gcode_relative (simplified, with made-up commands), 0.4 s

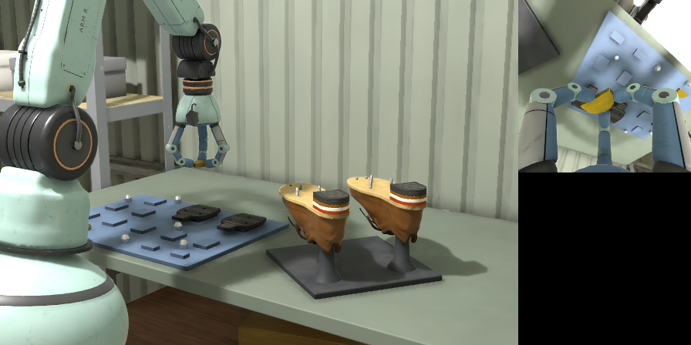R 358 28 956, 1 1 -100, -6 100 1, 29, tips 0 -24 132, 19 10 132, -20 11 132. Base. Camera -780 -982 1295, 78 59 -23, 60 -80 -1

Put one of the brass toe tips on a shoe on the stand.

G91 G1 X28.5 Y-71.6 Z19.0 A-0.1 B0.0 C-4.8 S14.2
